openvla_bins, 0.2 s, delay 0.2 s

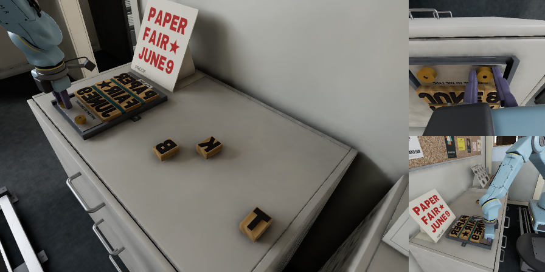R -380 -89 685, -2 74 68, -83 -39 40, 25. Base. Camera 434, 2 -74 -67

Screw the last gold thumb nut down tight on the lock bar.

124 129 127 127 191 187 55 128 128 128
